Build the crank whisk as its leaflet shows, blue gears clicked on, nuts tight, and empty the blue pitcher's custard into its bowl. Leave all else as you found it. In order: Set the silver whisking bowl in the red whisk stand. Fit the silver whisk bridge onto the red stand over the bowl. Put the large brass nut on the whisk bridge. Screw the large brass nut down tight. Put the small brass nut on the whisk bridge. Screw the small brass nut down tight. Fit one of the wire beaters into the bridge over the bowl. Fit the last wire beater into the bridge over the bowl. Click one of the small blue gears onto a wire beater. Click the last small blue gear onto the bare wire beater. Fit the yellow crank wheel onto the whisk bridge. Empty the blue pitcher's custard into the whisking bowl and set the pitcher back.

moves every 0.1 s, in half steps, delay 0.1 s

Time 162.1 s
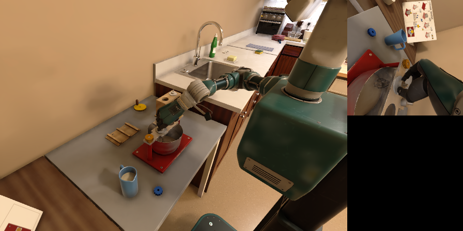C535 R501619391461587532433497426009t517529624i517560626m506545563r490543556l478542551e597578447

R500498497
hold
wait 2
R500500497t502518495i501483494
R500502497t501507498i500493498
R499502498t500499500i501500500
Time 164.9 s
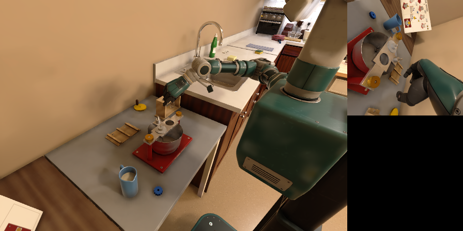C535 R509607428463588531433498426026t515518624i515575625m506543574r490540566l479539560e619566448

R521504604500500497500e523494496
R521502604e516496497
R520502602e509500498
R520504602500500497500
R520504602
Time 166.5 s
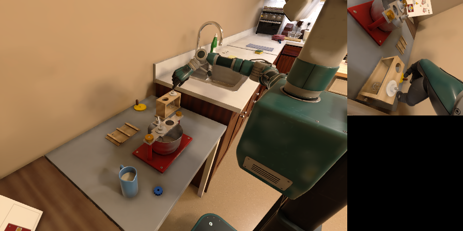C535 R520613482466589531433500426026t515518624i515575625m506543574r490540566l479539560e620569448

R487540516e477512501
R486540515
R488532510
R490524504
R496512501
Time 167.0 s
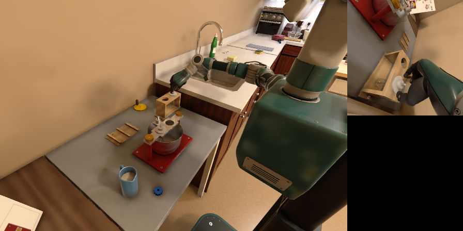C535 R517622487466589531433500426026t515518624i515575625m506543574r490540566l479539560e615572448

hold
hold
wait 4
R500496497
hold
hold
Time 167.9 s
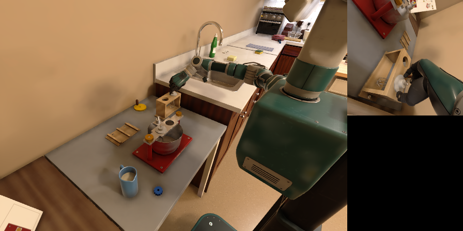C535 R516624487466589531433500426026t515518624i515575625m506543574r490540566l479539560e614573448

hold
Rt500504500i500495500
hold
Ri500495500
Rt500503500i500495500
Ri499495500
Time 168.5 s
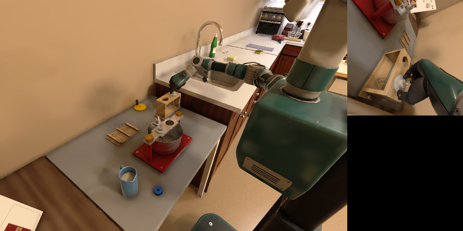C535 R516624487466589531433500426020t516522624i516570625m506543574r490540566l479539560e614573448

Rt499503501i499495500
Rt499503501i500495500
Rt500504500i501494500
Rt500506500i500499500
Rt500506500
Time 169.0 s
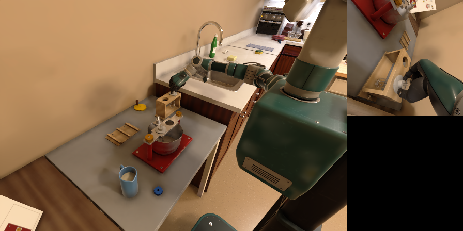C535 R516624487466589531433500426012t515527625i515564626m506543574r490540566l479539560e614573448

Rt500505500
Rt500506498i501489497l500500499
Rt501512496i503481495m500500497r500500497l500500497
Rt502518493i504476491
R500486497i504478492m500500497r500500497l501500497
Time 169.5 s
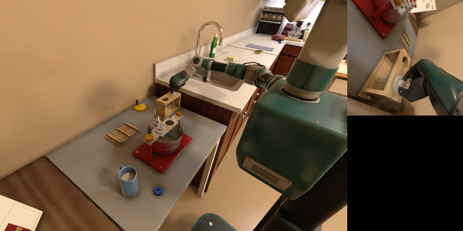C535 R516624487466589531433500426009t515530624i515563626m506543572r490540564l479539558e614573448

R503462497t502520493i504478492m500500497r500500497l501501498
R503434497m500500497l501501498
R502418496t501514496i502485495m500500497r500500497l500500498
R499408496t500512497i501487496m500500497l500500498e500462503
R499406496t501515496i502485495m500500497r500501497l500500498
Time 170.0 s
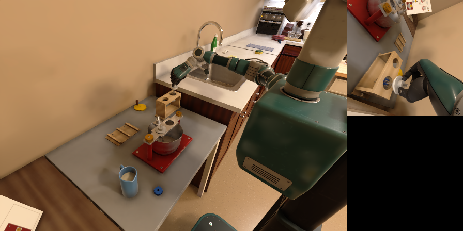C535 R516609487466589531433500426009t515529624i516562626m507544568r490540560l479540554e615569449

R500412484t501517495i502483494m500500497l500501498
R500422466t502519494i503481493m500500497r500501498l500501498
R499442438t502521493i503479492m500501498r500501498
R495468409l500501499
R494486392m500501499r499501499
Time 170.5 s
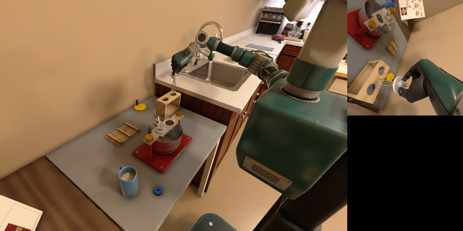C535 R516590478466589531433500426009t515529624i515561626m507544563r490541557l478541552e617561449

R494492386t501515496i502485495r499502499e526492496
R494494386500500500500t501513497i502487496e523492496
R494494386t501511497i502489497e511492498
R494494386t501510497i501490497
R494494386
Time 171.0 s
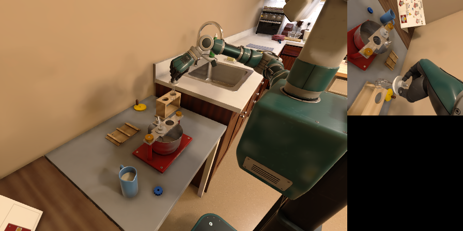C535 R514588448466589532432500426010t515529624i515562626m507545563r490543556l478542551e623559448

R493496387
R491498386t501510498
R494504389
R495510393e467494505
R495514412e466492503
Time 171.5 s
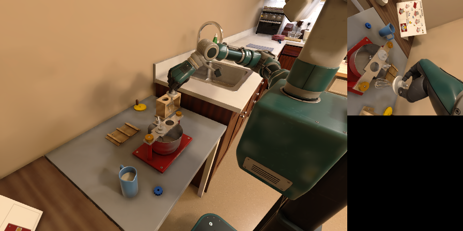C535 R511588418466589531432500426010t515528624i515562626m507545563r490543556l478542551e618557449

R496510435
R499506462
R501502483
hold
hold
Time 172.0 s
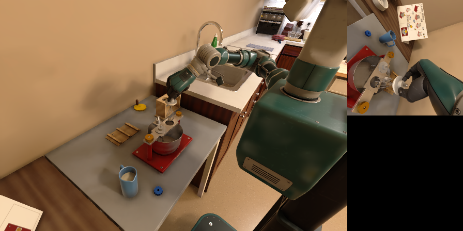C535 R511590406466589531432500426010t515528624i515562626m507545563r490543556l478542551e611556450

hold
hold
R499500496
hold
hold
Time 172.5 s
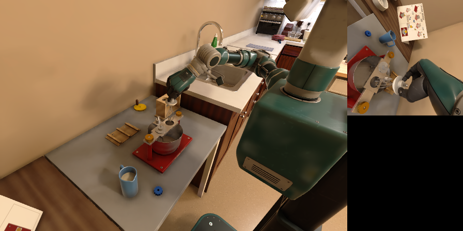C535 R510590406466589531433500426010t515528624i515562626m507545563r490543556l478542551e611556450

R500500497
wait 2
R499514493
R499530490
R499548490
R500560494
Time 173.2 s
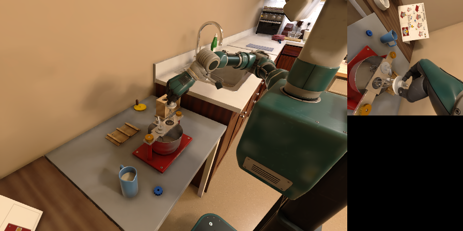C535 R510595405466589531433500426010t515528624i515562626m507545563r490543556l478542551e611558450

R500564497
R500564497
R500560497
R500552497
R500536497
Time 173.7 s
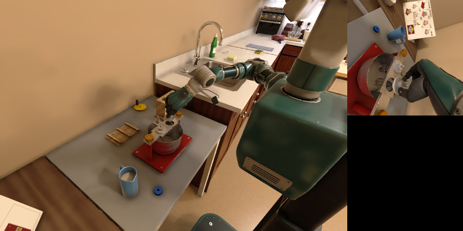C535 R510612405466589531433500426010t515528624i515562626m507545563r490543556l478542551e612566449

R500524497
R500518497
R500516497
R499514498t501514497i502489497
Rt501517495i502488496
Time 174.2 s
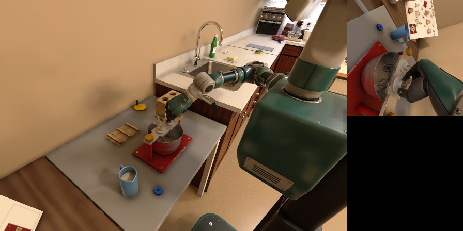C535 R511618405466589531433500426011t516527625i515561625m507545563r490543556l478542551e612570449

Rt501518495i502486496
Rt501520494i502484495
R499500498t502522493i503482494
hold
Ri503482493
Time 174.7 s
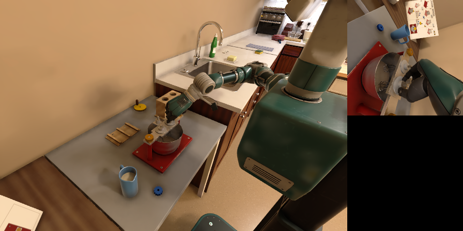C535 R511618404466589531433500426010t515528624i515561626m507545563r490543556l478542551e612570449

Rt501520493
R500498497
hold
hold
R500500497
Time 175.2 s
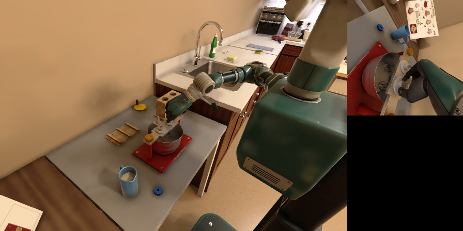C535 R511618404466589531433500426009t515529624i515561625m507545563r490543556l478542551e612570449

Rt502520494
R499502498t501510498i502491498
R496506501t500499500i500501500
R496506501
Rt499499500i499502500
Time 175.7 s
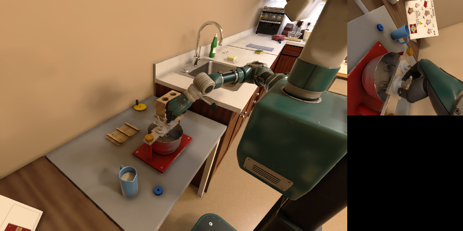C535 R511618404466589531433500426012t516527624i516562626m507545563r490543556l478542551e612570449

Rt500499500i500502500
Rt500497500i500504500
Rt500491500i500513500m500500502r500499502l500500502
Rt499485500i499519500m500499507r500498506l501498505
Rt500489500i500514500m500500507r500499504l501497504
Rt500497500i500504500m500500506r501497504l501498504
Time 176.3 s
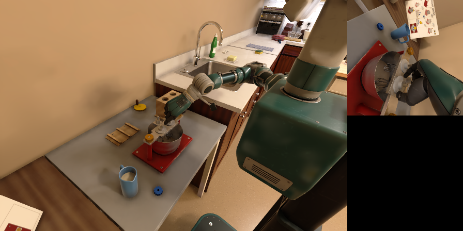C535 R510619405466589531433500426031t515515624i515578626m507544567r490541560l478541554e612571448

Rt500502500i500498500m499499505r500498504l500500503
Rt500503500
Rr500500502l500500502
Rm500500501r500501502
R499486496
R500464494500498500500
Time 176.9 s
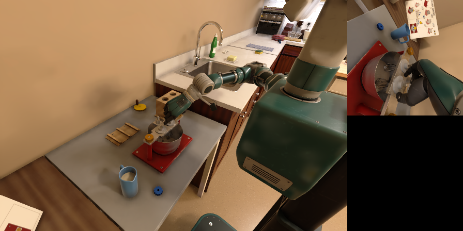C535 R510619405466589531433500426030t515516624i515578625m506543574r490539565l478539559e612570448

R499450474499494498500
R500450445500490497500
R496468419500488497500
R494494402499488498500
R495518399497488497500
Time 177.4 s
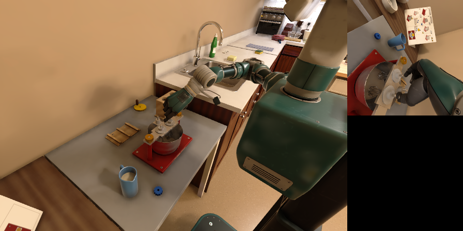C535 R510608395465589528438501422030t515516624i515578625m506543574r490540566l478539559e605567449

R496536400497486497500
R495548406499486498500
R495554409499488498500e432544477
R497556410499488498500
R495558412499488498500
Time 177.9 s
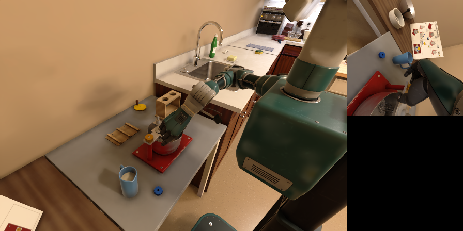C535 R508618369464591523447501415030t515516624i515578625m506543574r490540566l478539559e584576445

R495558412499488498500
R495556412499488498500
R496554416499488498500
R497554420499488498500
R497548439499490498500
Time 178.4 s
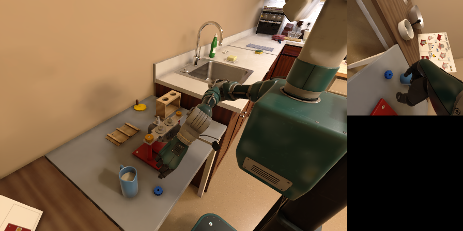C535 R506634345464592518458501409030t515516624i515578625m506543574r490540566l478539559e567591433

R498540464
R500526484
R500510494
hold
hold
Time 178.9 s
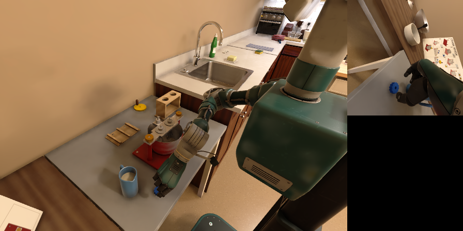C535 R506643336464592515462500408030t515516624i515578625m506543574r490540566l478539559e564598426

R500502500
R495514504
R492528507
R488536508
R487538506
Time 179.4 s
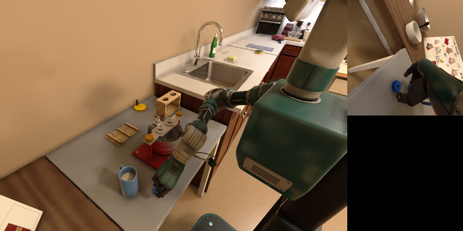C535 R505647338464592515462500408030t515516624i515578625m506543574r490540566l478539559e565599427

R487532503498498501500
R491524502
R496514501
hold
hold
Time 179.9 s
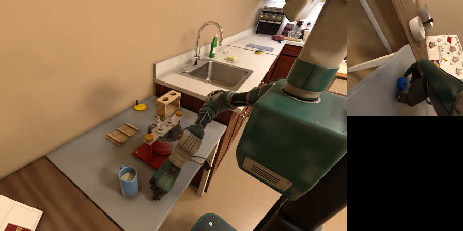C535 R503653339463592515463500407030t515516624i515578625m506543574r490540566l478539559e567602426

hold
Rt500504500i500495500
hold
Rt500504500i500495500
Rt500504500i500495500
Ri500495500
Rt500504500i500495500
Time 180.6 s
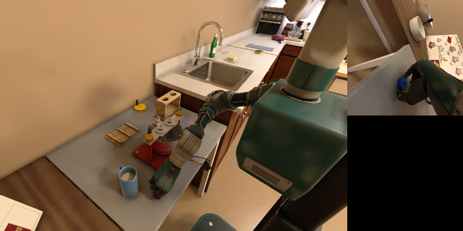C535 R503653339463592515463500407022t515521624i515572626m506543574r490540566l478539559e567602426

Rt500504500i500494500
Rt500504500i500494500
Rt500504500i500494500
Rt500505499i500494498
Rt501516496i502484495m500500498r500501498l501500498
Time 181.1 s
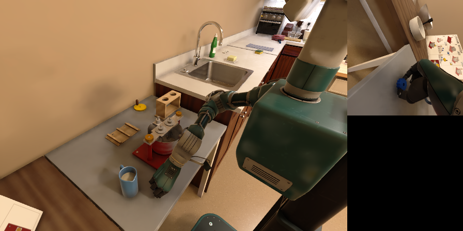C535 R503653339463592515462500407015t515525625i515566626m506543574r490540566l478539559e567602426

Rt502526491i504475490m500500497r500500497
R500488500t503528490i505474489m500500497r500500497l501500497
R501466502t503529490i505472489m500500497r500500497
R499444517t503528490m500500497r500500497l500500498
R498432541m500500497r500500497l500500498
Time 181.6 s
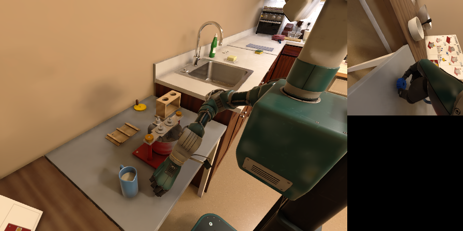C535 R503650339463592515462499407012t514527624i519564626m506543570r490540562l479540556e566600427

R499424559t506528490i503472488m500500497r500500497l500501498e518424551
R499422567e526418552
R498420568502500499500m500500497r500501498l500501498e531416548
R498422568
R497422566
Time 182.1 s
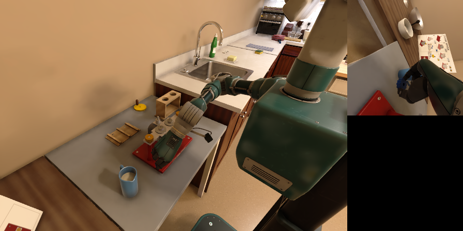C535 R502630356463592515462500407012t516526624i515564625m506543566r490540558l479541553e572581439

R497420566t503528490i505473489m500501498r500501498l500501499
R496424569
R496434575
R496454581m500501499r499502499l500500499
R497478585
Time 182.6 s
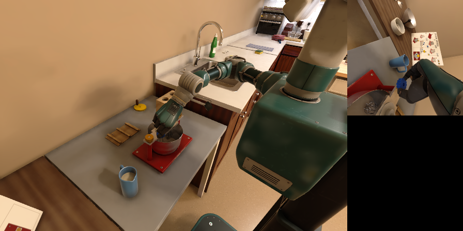C535 R501609376463592515462500408013t516526624i515564625m506544563r490542556l478542551e585564447

R498500574
R498518547
R499520520
hold
R499502498
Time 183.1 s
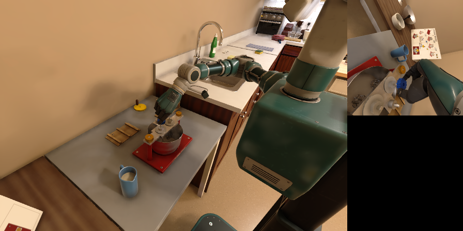C535 R501609392463592515462500407013t516527624i515564626m506545562r490543555l478542551e595564449

R500500497
hold
R500502497
R499506496
R499510496
R497510497
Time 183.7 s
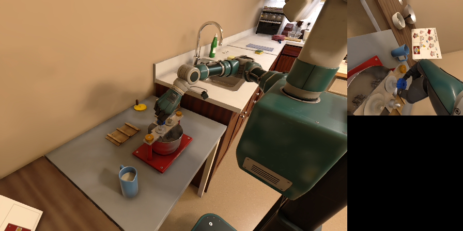C535 R501610392464592515462500408013t516527624i515564626m506545562r490543556l478542551e595565449

R497510497
R499510496e500498500
R502510496
R500510497
R500512497
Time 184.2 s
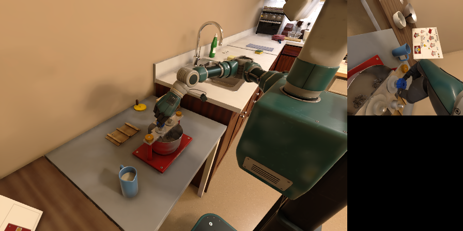C535 R500613392464592515462500408013t516527624i515564626m506545562r490543556l478542551e594565449

R500510497
R500510497
R500510497
R500512497
R500514497
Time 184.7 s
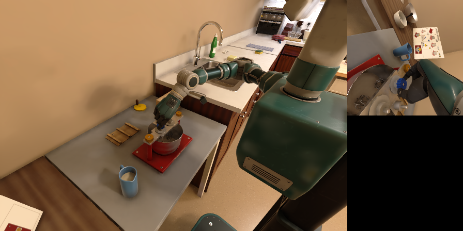C535 R500615392463592515462500408013t516527624i515564625m506545562r490543556l478542551e594566449

R499518498
R499522498
R499526498
R499530498
R499528498
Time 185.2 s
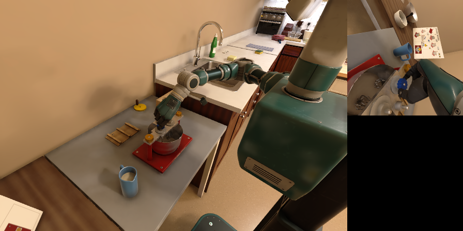C535 R500617392462591515462500408013t514526624i515563625m506545562r490543556l478542551e594567448

hold
hold
R499500498500500500500
hold
hold
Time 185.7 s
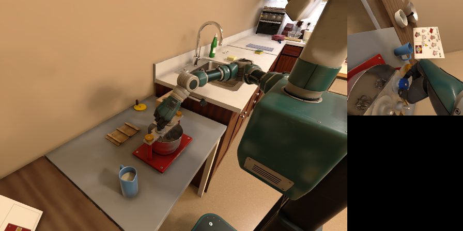C535 R500617392462591515462499408013t515526624i515563625m506545562r490543556l478542551e595568448

Rt502528490
R500500497
hold
R500500497
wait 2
R500506497t501515496i502486495
R500516497502500499500t500499500i500499500
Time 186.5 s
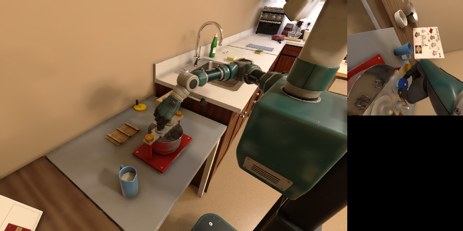C535 R500617392462591515462499408013t515526624i515563625m506545562r490543556l478542551e595568448

R500520497i500501500
R499518498500500497500t501499500i500501500
Rt500499500i500503500
Rt500497500i500504500
Rt501492500i500511500m500499504r500498504l501499503
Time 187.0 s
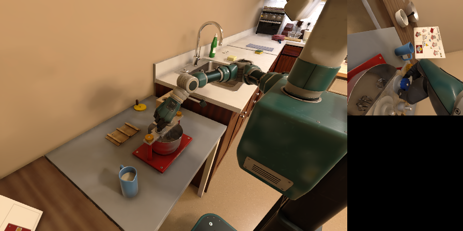C535 R500619392463592515462500408016t514524624i515565625m506545562r490543556l478542551e595569448

Rt501488500i500516500l500499503
R500508497t502489500i501517500m500500506r500498507l501498506
Rt501497500i501515501m500500506r500500504l500499503
Rt500502501i500501501m500500506r500500504
Rt501507500i500494500m500499505r500499504l501500503
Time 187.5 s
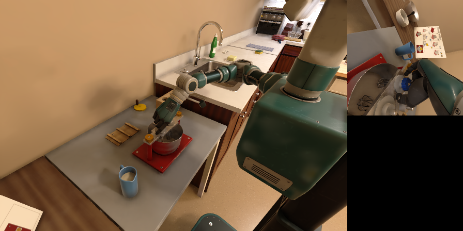C535 R500620392463592515462500408035t515514624i516582625m506544569r490541562l478540556e594569448

Rt501516498i501484499m500499501r500499501l501500502
Rt502522496i502479497m500500497r500500497l501500499
Rt502515498i501488499m500500497r500500497
Rt501504500i499500500m500500497r500500497l501501498
R502492496t500498501i499506501m500500497r500500497l500501498
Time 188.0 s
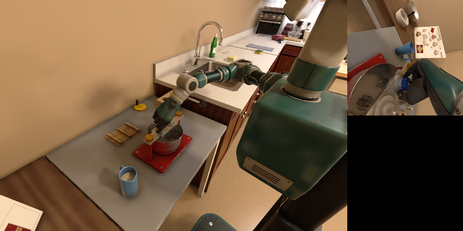C535 R500620392463592515462500408019t515523624i516571625m506544570r490540562l479540556e595569448

R500472494m500500499r500501499l500500499
R503444495m500500502r500500502l500499502
R509424492t500494500i500502500m500500506r500500505l500499505
R512422492
R510434494r500500502l500500502
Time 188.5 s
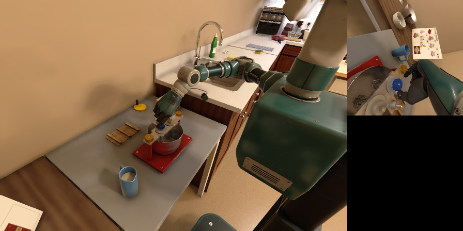C535 R501609391463592515462500408025t514520625i515577626m506543571r490540563l478539557e595564449

R506458495r500500501e504474502
R502482496
hold
hold
B504500500
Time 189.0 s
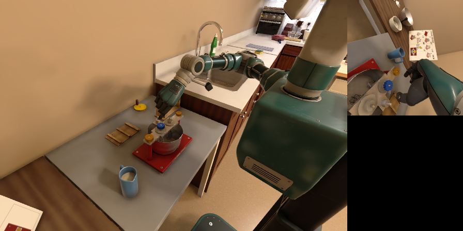C535 R502599391463592515462500408029t514516624i515577626m506544574r490540566l478539559e595559449

B513500500
B525500500
B532500501
B532500501
B523500500
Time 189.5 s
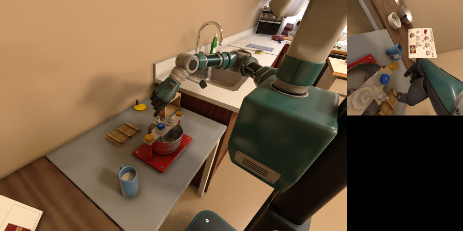C535 R496599397463592515462500408029t514516624i515577626m506544574r490540566l478539559e589559455

hold
hold
hold
R500500497
hold
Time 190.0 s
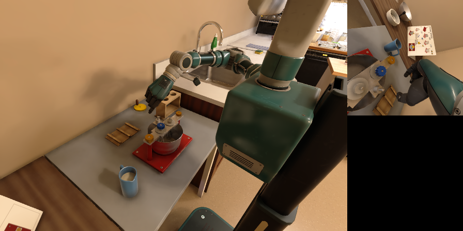C535 R492599400463592515462500408029t514516624i515577626m506544574r490540566l478539559e585559459

hold
hold
hold
R501498510500508500500
R498496525500518500500
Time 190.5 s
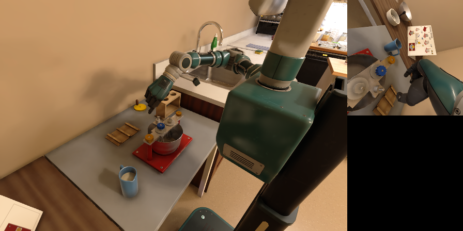C535 R492599401463592515462500408029t514516624i515577626m506544574r490540566l478539559e585559459

R497496539500526500500
R498494547500532500500
R498494552500536500500
R496494554503536500500
R496494554503536500500
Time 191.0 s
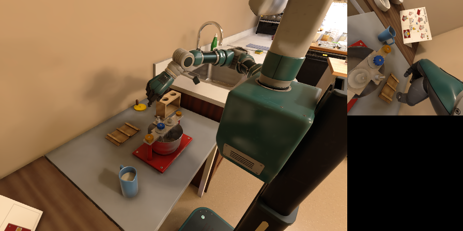C535 R491598413468592523440500420029t514516624i515577626m506544574r490540566l478539559e591558460

R496492554500536500500
R495492555500536500500
R495492555503536500500
R495492555503538500500
R496492556500538500500e504490499
